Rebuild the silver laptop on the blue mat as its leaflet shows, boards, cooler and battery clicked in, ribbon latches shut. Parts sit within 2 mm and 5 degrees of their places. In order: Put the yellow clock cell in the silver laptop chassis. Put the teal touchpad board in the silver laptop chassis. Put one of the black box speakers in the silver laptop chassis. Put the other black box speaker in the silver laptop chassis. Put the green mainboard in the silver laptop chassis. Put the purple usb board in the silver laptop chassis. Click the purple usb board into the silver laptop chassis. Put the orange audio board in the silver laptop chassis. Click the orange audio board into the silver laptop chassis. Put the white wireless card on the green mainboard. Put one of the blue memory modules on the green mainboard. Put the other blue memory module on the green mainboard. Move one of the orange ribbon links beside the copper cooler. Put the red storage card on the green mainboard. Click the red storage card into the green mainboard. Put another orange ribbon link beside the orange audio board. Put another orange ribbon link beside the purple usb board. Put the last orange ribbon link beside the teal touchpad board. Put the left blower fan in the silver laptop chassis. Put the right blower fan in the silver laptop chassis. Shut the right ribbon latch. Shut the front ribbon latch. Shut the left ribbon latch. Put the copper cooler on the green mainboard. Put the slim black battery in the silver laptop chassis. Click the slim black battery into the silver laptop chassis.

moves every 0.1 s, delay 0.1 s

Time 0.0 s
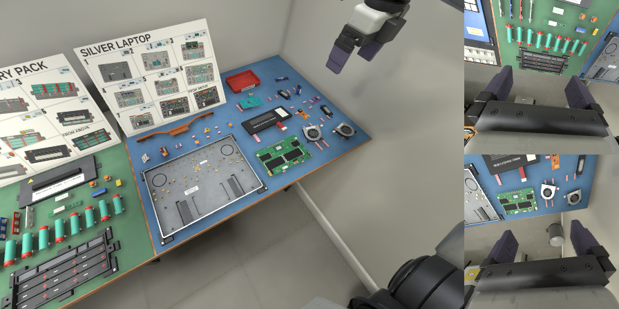C560 R571564349500600500589500545094e628538295 L369572265500600500589500546094e371539184 E472560

hold
R500498500 L500498500
R500493500e500493500 L500493500e500493500
R500486500e500485500 L500486500e500485500
R500479500e500479500 L500479500e500479500
R500474500e499477500 L500474500e500477501
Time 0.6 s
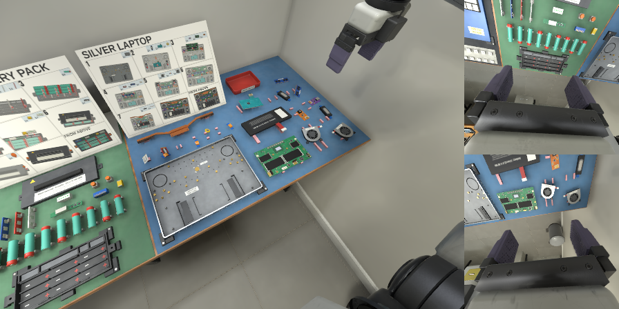C560 R571564349500600500589500545094e628538295 L369572265500600500589500546094e371539184 E472560

R500474500e499476500 L500473500e500477501
R500475500e499477500 L500475500e500477501
R500478500e500478500 L500478500e500478500
R500478500e500478500 L500478500e500478500
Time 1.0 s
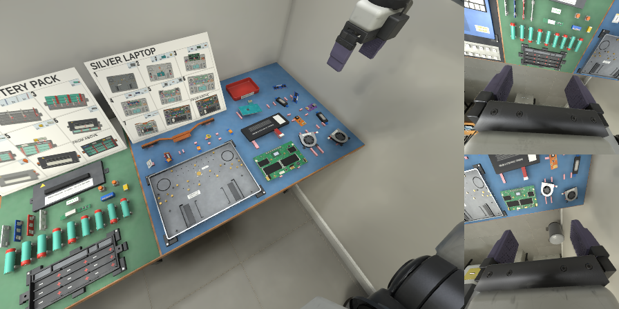C560 R571563349500600500589500545094e628538295 L369570265500600500589500546094e371539184 E472560

R500479500e500478500 L500479500e500478500
R500479500e500479500 L500480500e500478500
R500479500e500479500 L500479500e500478500
R500479500e500479500 L500479500e500479500
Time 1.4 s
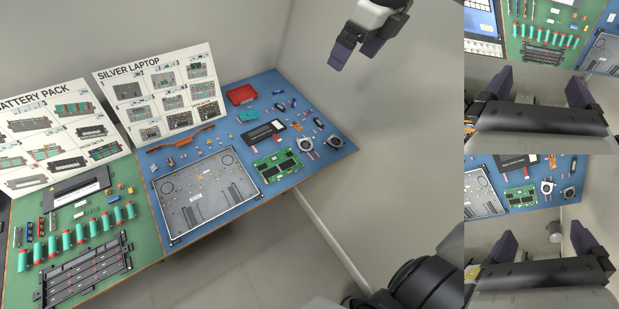C560 R571563349500600500589500545094e628538295 L369571265500600500589500546094e371539184 E472560

R500480500e500479500 L500479500e500479500
R500480500e500479500 L500480500e500480500
R500483500e501481500 L500483500e499481500
R500489500e501485500 L500489500e499485500
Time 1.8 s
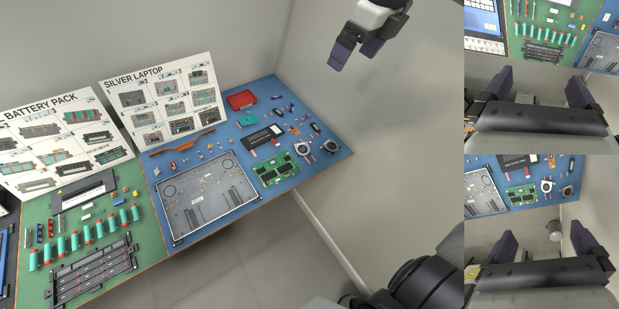C560 R571563349500600500589500545094e628538295 L369571265500600500589500546094e371539184 E472560

R500496500
hold
hold
hold
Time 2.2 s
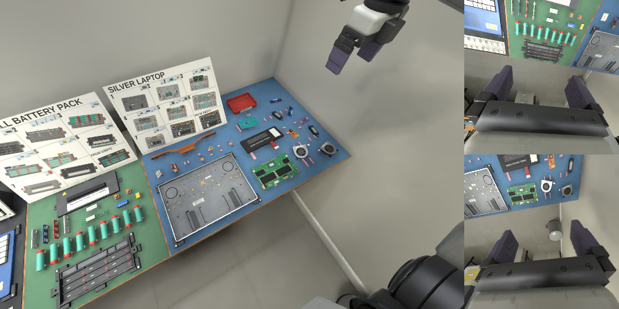C560 R571565349500600500589500545094e628538295 L369572265500600500589500546094e371540184 E472560

hold
R499500500
R494502497500496497500
R483507492501490492500
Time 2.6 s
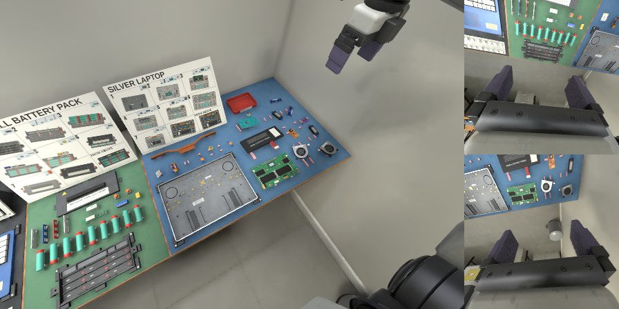C560 R571565349500600500589500546094e628538295 L369572265500600500589500546094e371540184 E472560

R470513486502482486500e480493515
R459520479502475481500e472493521
R453526472502469479500e464494525
R452530467502466479500e460496526
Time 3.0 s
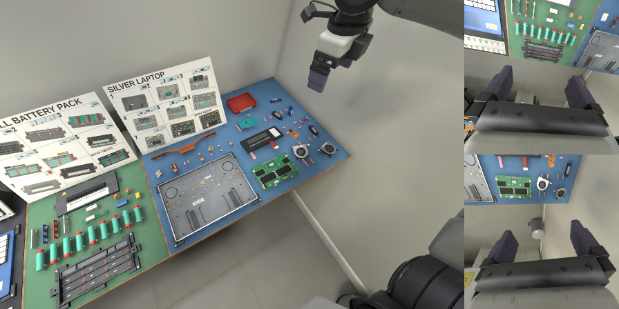C560 R557571343521598505570481568094e621536301 L369572265500600500589500546094e371540184 E472560

R455532464501464481500e458501526
R461531464501466483500e460504524
R469526468500472488500e466508520
R479518476499480492500e475507514
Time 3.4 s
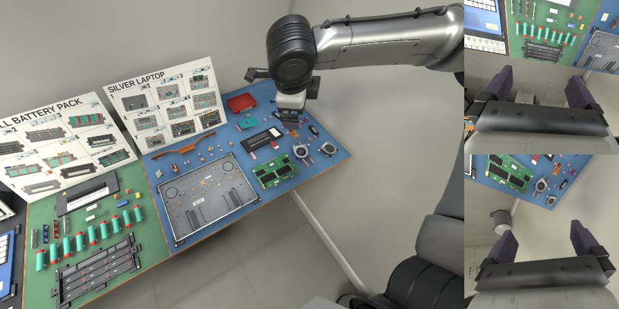C560 R540584328540589523523466591094e604535311 L369572265500600500589500546094e371540184 E472560

R490509487499489496500
R497503496
hold
hold
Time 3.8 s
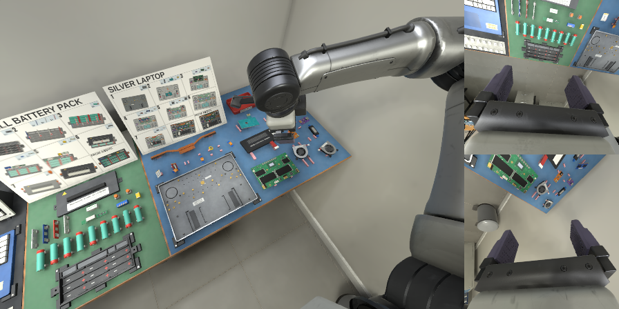C560 R535587324541587528508466594094e597537315 L369572265500600500589500546094e371540184 E472560

hold
R500501500
R499504499499499501500
R497509498498498502500e502510503
R496514497496498504500e503517504
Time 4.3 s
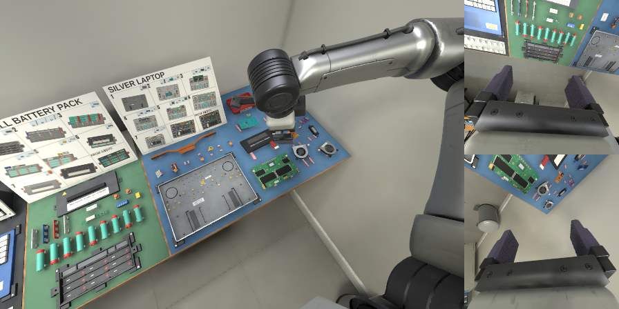C560 R535588323540588527508467594094e598538315 L369572265500600500589500546094e371540184 E472560

R496520496495497505500e505523505
R495524495494497506500e506528506
R495527494493496507500e508531505
R495529493492496508500e509533503
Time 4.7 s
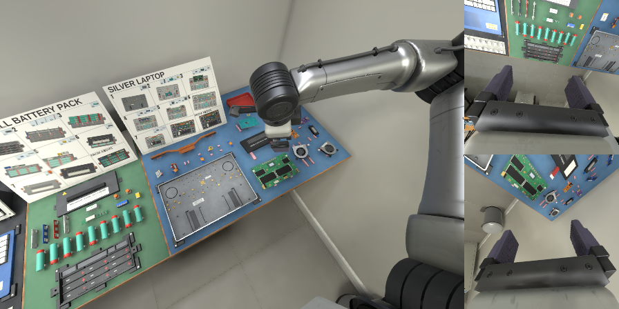C560 R533597322532592522506475597094e599546317 L369572265500600500589500546094e371540184 E472560

R496530492492497509500e512535501
R497530491492498510500e513535498
R498530491492498510500e515534496
R500529490493498509500e515535494 Le500501499
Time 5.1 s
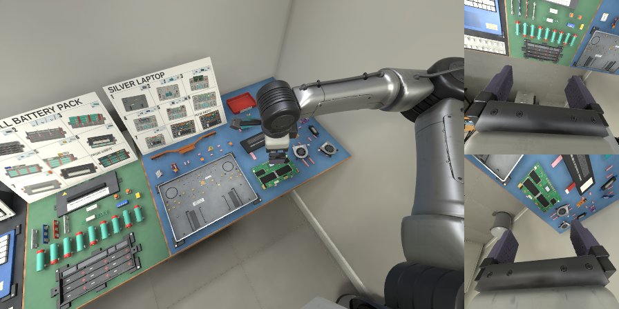C560 R531609318519597513504486599094e604559318 L369572265500600500589500546094e371539184 E472560

R501525491494499508500e516531493
R502524492494500508500e516529491
R503521493495500507500e515523491
R504518493496500506500e515521490
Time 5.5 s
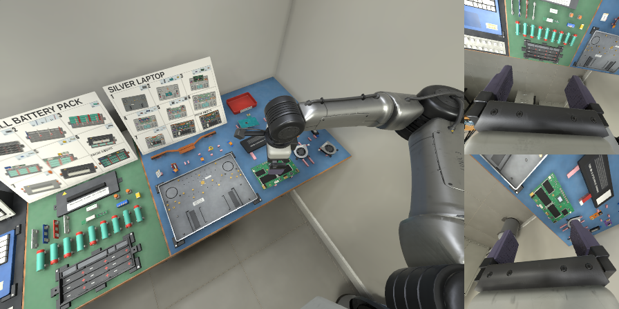C560 R532620315507600504504496600094e609573315 L369572265500600500589500546094e371540184 E472560

R504514495498501505500e511517491
R503510496498501504500e509510493
R503508497e506509495
R502504498499500501500e504505497
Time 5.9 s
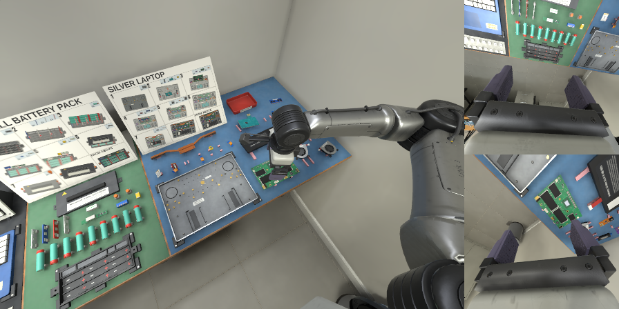C560 R533625313501600500505500600094e614580311 L369572265500600500589500546094e371539184 E472560

hold
hold
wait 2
B500500501
B500498508
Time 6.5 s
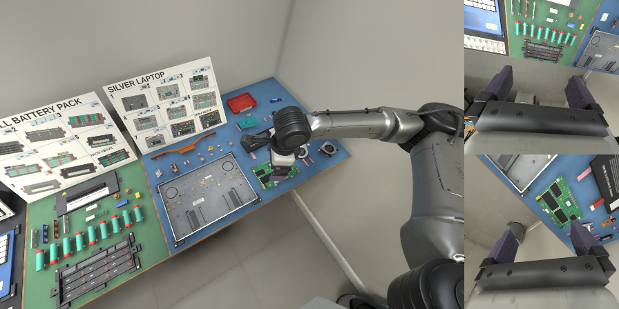C560 R534626312500600500505500600094e615581311 L369572265500600500589500546094e371540184 E472560

B500495520
B500492536
B500489550
B499487562
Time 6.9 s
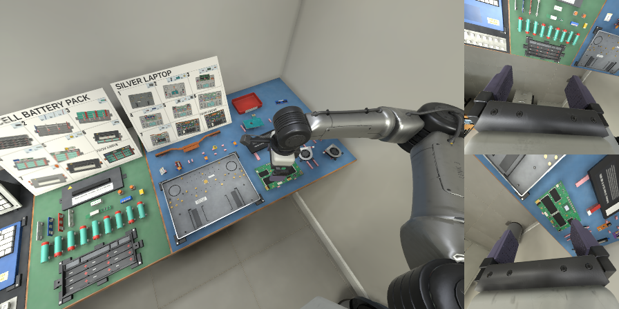C560 R534626312500600500505500600094e615581310 L369572265500600500589500546094e371540184 E472560

B498485570
B498484575
B497483577
B496484575
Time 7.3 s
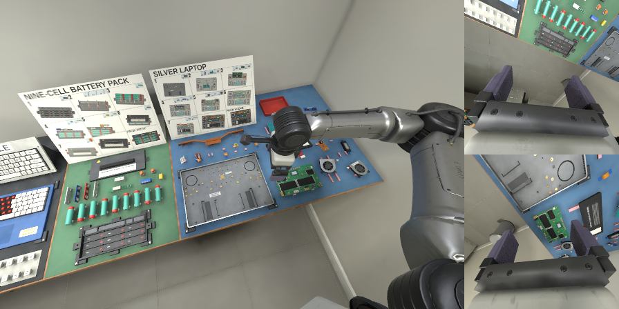C560 R534626312500600500505500600094e615581311 L369572265500600500589500546094e371540184 E472560

B496486570
B496489561
B496491550
B497494537
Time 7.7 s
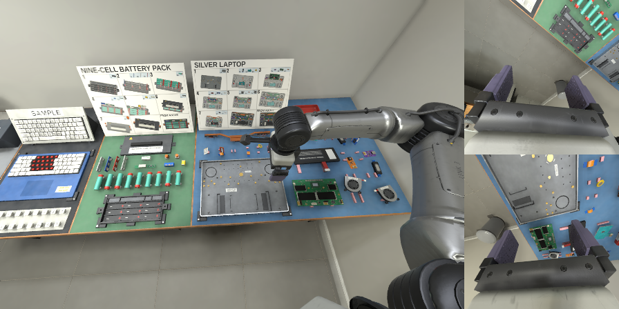C560 R534626312500600500505500600094e615581311 L369572265500600500589500546094e371540184 E472560

B498496522
hold
hold
hold
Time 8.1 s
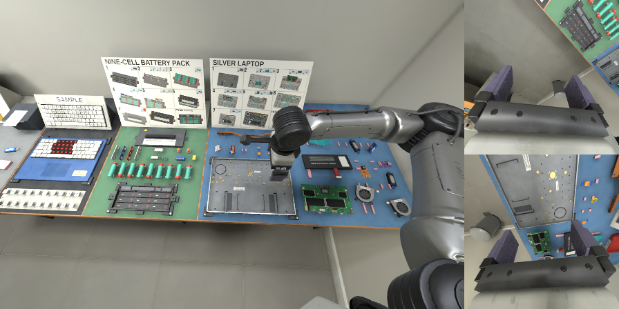C560 R534626312500600500505500600094e615581311 L369572265500600500589500546094e371540184 E472560

hold
hold
E494501
E474502
E446505
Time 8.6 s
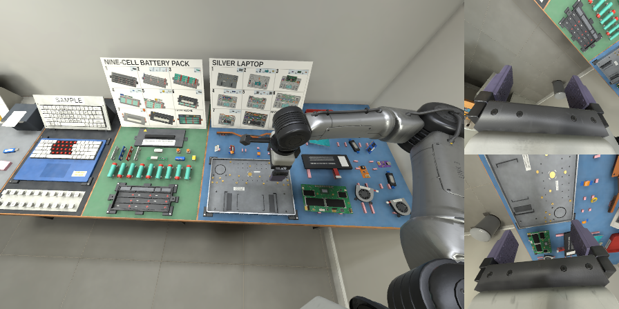C560 R533626313500600500505500600094e615581311 L369572264500600500589500546094e371540184 E472560

E425507
E425507
E447505
hold
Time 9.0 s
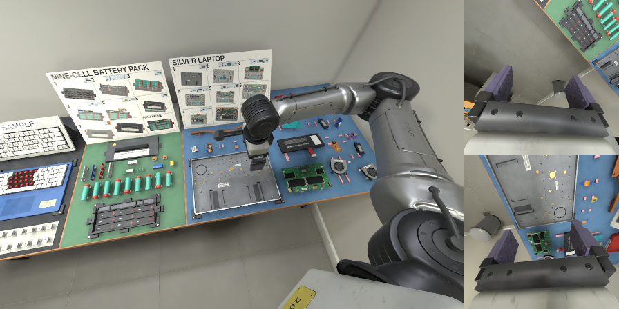C562 R513625319500600500480500598094e592581337 L365572232500600500575500566094e387539154 E458561

hold
hold
hold
hold
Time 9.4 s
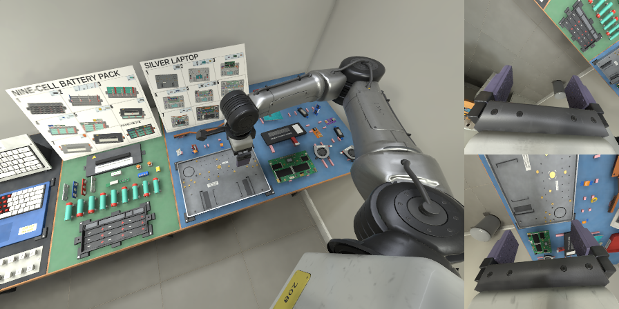C562 R504625320500600500471500596094e581581346 L366571219500600500568500573094e395539144 E452562

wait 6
R499505509499499502460
R498512519498497505460
R498519532497495508460
R497524540496493510500
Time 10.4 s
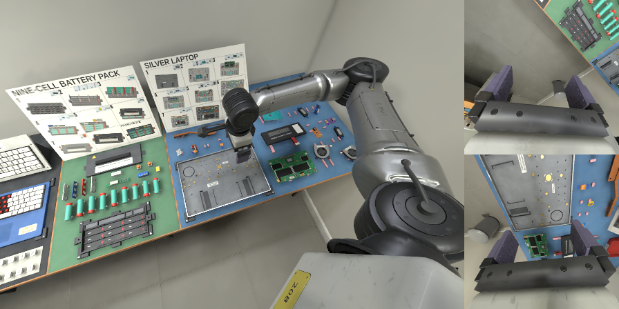C562 R504628325496600498468501595094e584581346 L366571219500600500568500573094e395539144 E452562

R496530547496492512500
R495534550495492513460
R496536551494492513460
R496536550494492513465
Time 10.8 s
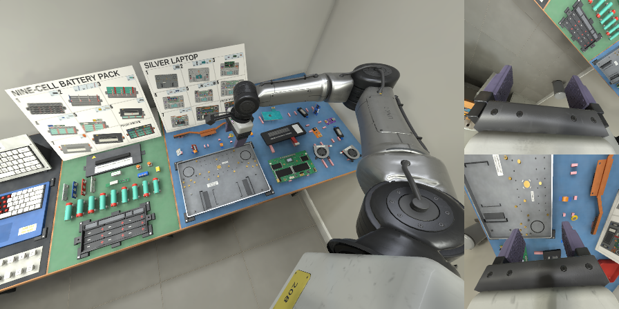C562 R502641344480597489457501590062e591583343 L366572219500600500568500573094e395539144 E452562

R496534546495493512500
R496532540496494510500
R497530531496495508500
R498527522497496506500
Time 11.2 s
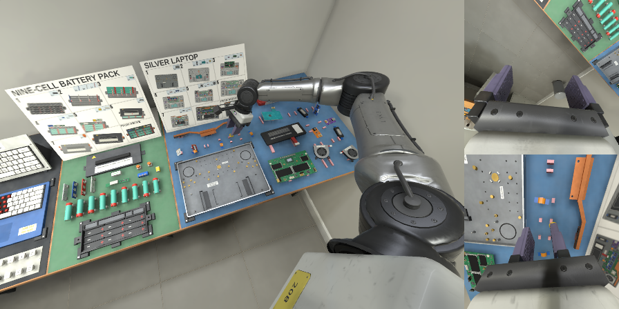C562 R501655362467592480448501586031e590588342 L366572219500600500568500573094e395539144 E452562

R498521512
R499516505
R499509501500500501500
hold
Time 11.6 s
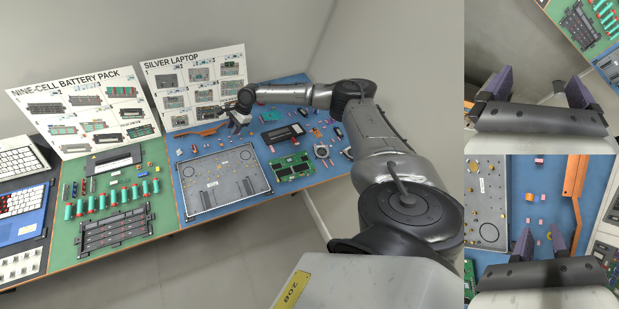C562 R501663367464590477446500584031e586593342 L366571219500600500568500573094e395539144 E452562

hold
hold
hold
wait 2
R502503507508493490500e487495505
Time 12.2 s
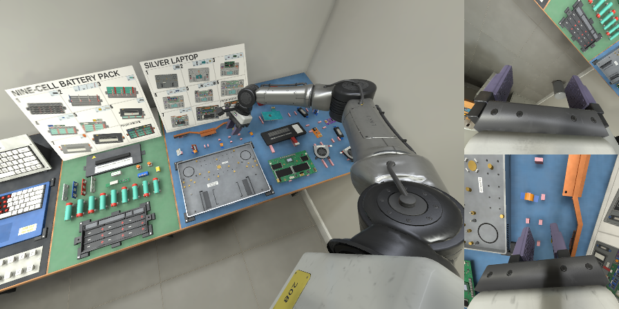C562 R501663367464590477446500584031e586594342 L366571219500600500568500573094e395539144 E452562

R503506514516485481500
R501506518521481477500
R502507517520482478500
R503508510513488485500
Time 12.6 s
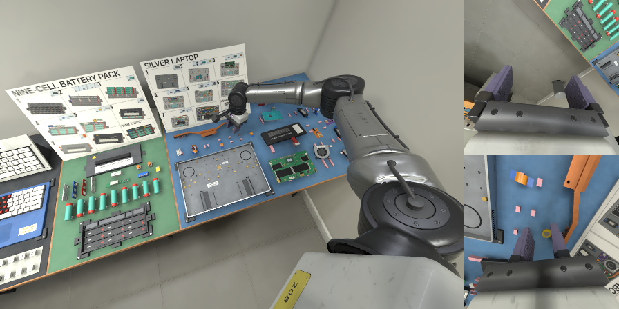C562 R502665372490599492430499572031e579592344 L366571219500600500568500573094e395539144 E452562

R501509504
R501511501
R500512500
R500511500
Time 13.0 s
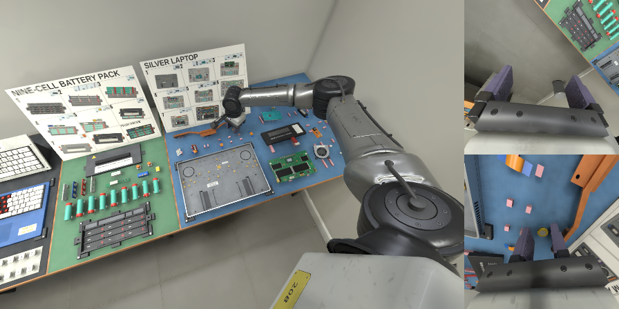C562 R502669374500600500425500566031e573594345 L366571219500600500568500573094e395539144 E452562

R500508500
R500505500
R500503500
hold
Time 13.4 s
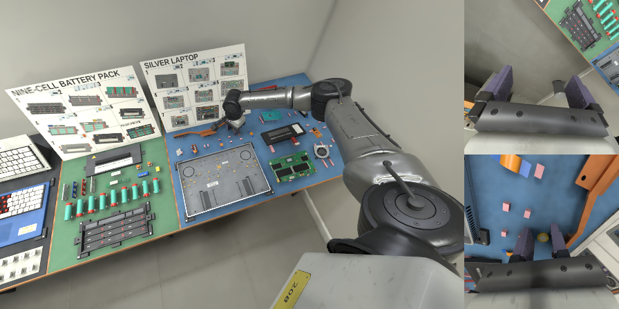C562 R502672374500600500425500566031e572595345 L366571219500600500568500573094e395539144 E452562

R500501500500500500486
hold
hold
hold
hold
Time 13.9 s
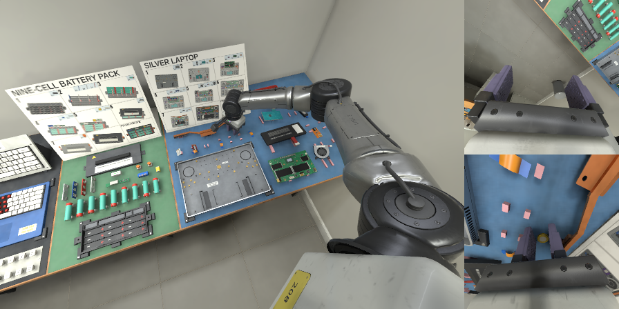C562 R502673374500600500425500566021e572595345 L366571219500600500568500573094e395539144 E452562

hold
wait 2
R500488500
R499475498
R496464490500503500500
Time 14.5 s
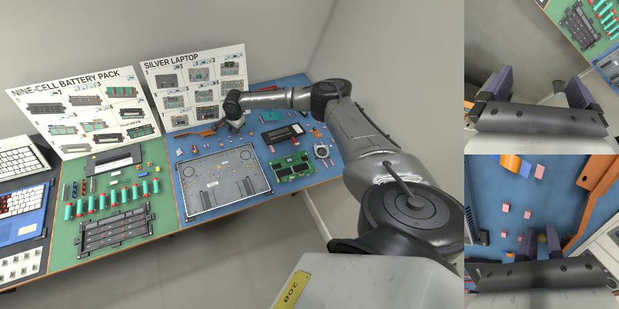C562 R502671374500600500425500566020e572595345 L366571219500600500568500573094e395539144 E452562

R492464477500508500500e508485503
R485475457500514500500e503490502
R480488442500518499500e494499501
R477497434499521499500e487507500
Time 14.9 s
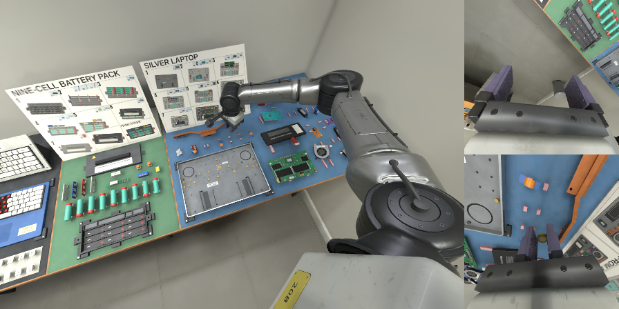C562 R499658365500600500433500574020e575589346 L366572219500600500568500573094e395539144 E452562

R476500434499521500500
R478504438499520500500
R480507444500518500500
R485513457500514500500
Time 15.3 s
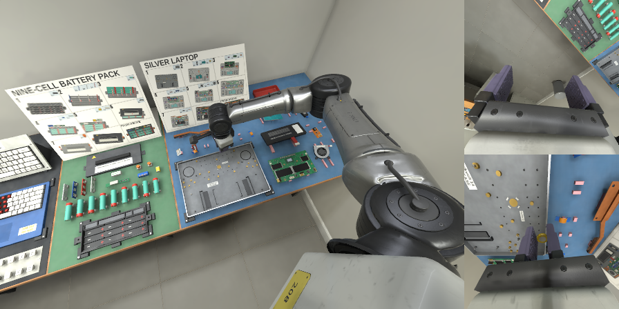C562 R489657338500600500457500590020e569594345 L366572219500600500568500573094e395539144 E452562

R490519472499509500500
R496521487499505500500
R499518496
R500510500
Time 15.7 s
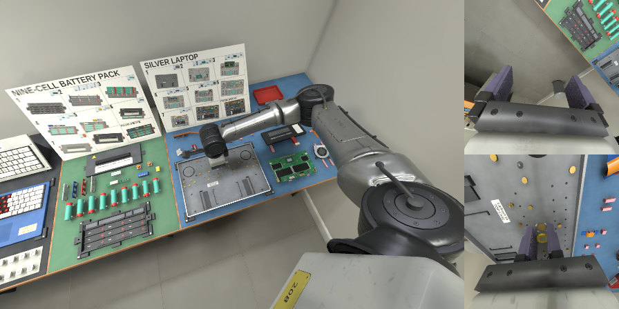C562 R484664325500600499470501596020e562600344 L366571219500600500568500573094e395539144 E452562

R500504500
hold
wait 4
R500501500
R499502500
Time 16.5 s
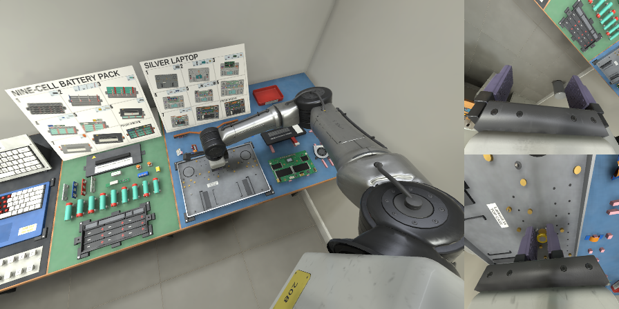C562 R484667325500600499471501596020e562602343 L366571219500600500568500573094e395539144 E452562

R499504500
R500505500501500500500
R501506500
R500505500
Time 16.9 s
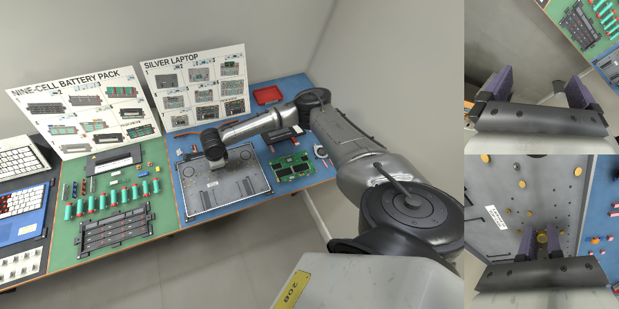C562 R484668325500600500471500596020e562602343 L366571219500600500568500573094e395539144 E452562

R500503500
hold
hold
R500500500
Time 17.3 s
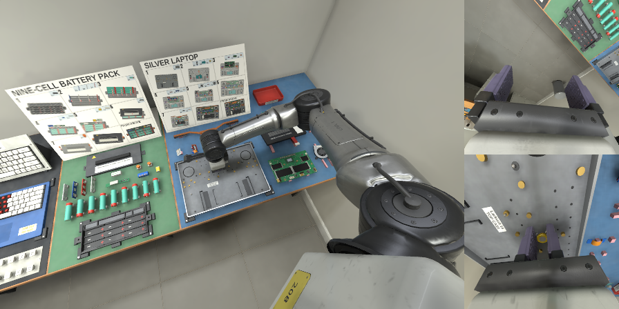C562 R484670325500600500471500596020e561603343 L366571219500600500568500573094e395539144 E452562

hold
hold
R500500500500500500505
hold
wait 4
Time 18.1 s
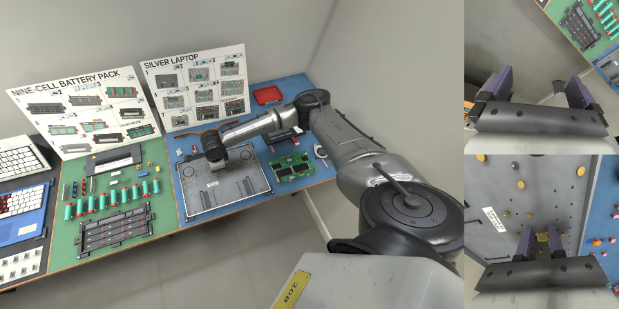C562 R484670325500600500471500596025e561603343 L366571219500600500568500573094e395539144 E452562

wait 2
R500489500
R501478502
R509471510e513481507
R519472520499500501540
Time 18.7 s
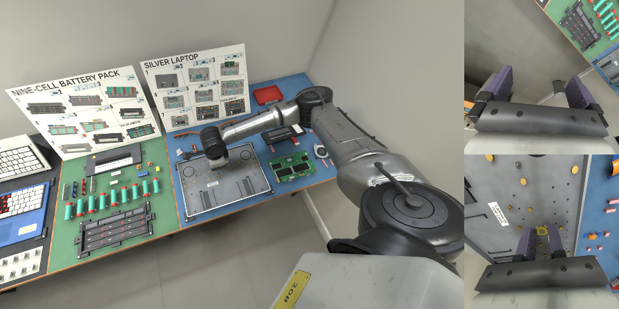C562 R485664326500600500471500596025e562601343 L366571219500600500568500573094e395539144 E452562

R531480533499501502540
R540488542498502503540
R544494546498502503536
R544495547498502503500
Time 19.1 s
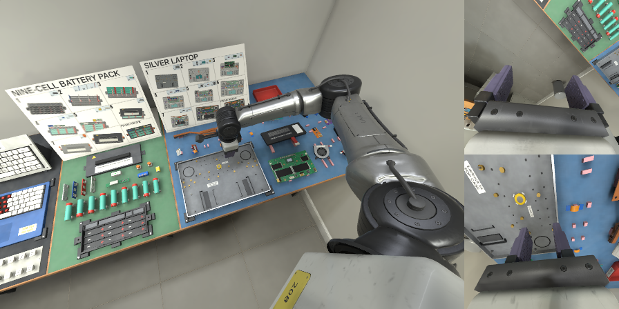C562 R498656340497600498472501596043e576593345 L366572219500600500568500573094e395539144 E452562

R543496547499502503500
R544498547499502503500
R544500547499502502500
R544501547499502502500
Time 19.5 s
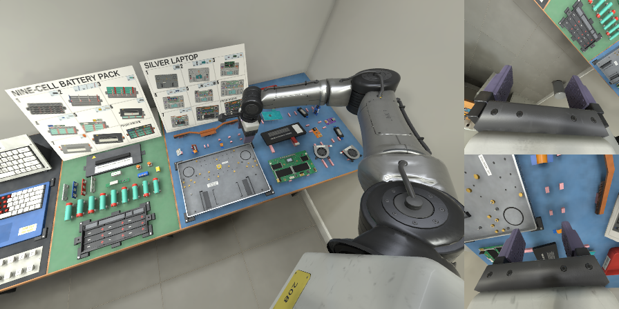C562 R517655359492600496475502597066e594586341 L366572219500600500568500573094e395539144 E452562

R543503547499502503500
R543504546499502503500
R540505543499502503500e511491496
R536505538500502502500
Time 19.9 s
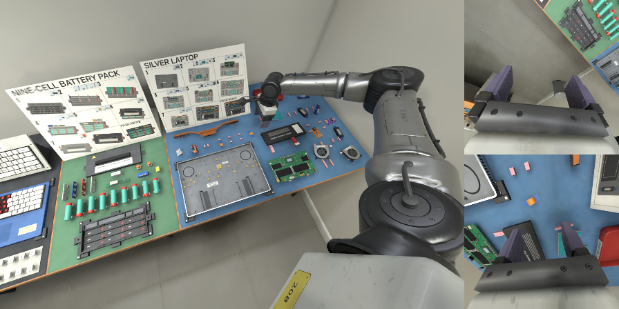C562 R535656378488599495477502597066e603582338 L366572219500600500568500573094e395539144 E452562

R529505532500502502500
R524506525
R516507518500501501500
R510508511
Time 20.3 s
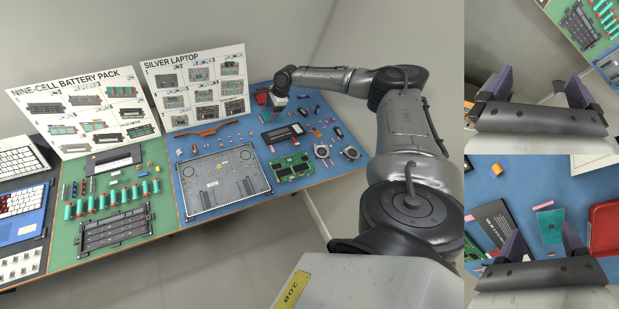C562 R547659390486599494479503598066e605580338 L366571219500600500568500573094e395539144 E452562

R505506505
R502503501500500500500
R500500500
hold
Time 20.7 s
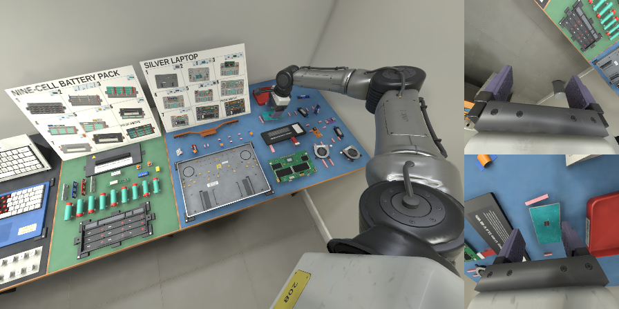C562 R549660392485599495480502598066e604581338 L366571219500600500568500573094e395539144 E452562

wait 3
R500508505500500499500
R501514509500501499500
R500515507
R500511502
